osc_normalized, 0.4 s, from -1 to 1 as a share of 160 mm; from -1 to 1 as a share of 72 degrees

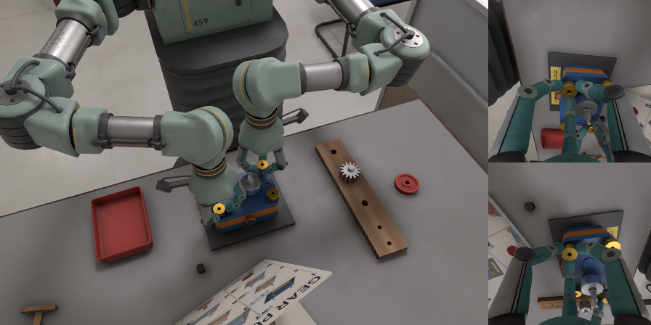R 484 -125 98, 0 0 -100, -80 61 0, 23, tips 0 -19 145, 16 10 146, -17 10 146. L 417 -6 109, 0 0 -100, 82 57 0, 21, tips 0 19 145, 17 -10 146, -15 -8 145. Base. Camera 864 -162 763, -57 15 -80, 31 95 -5

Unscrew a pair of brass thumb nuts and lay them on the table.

[0.001, -0.006, -0.010, 0.000, -0.001, -0.595, 0.62, 0.000, -0.020, 0.008, 0.024, 0.002, 0.009, -0.016, 0.009, 0.009, -0.002, 0.006, 0.012, 0.000, 0.000, 0.000, 0.93, 0.000, 0.000, 0.000, 0.000, 0.000, 0.000, 0.000, 0.000, 0.000, 0.000, 0.000, 0.000]
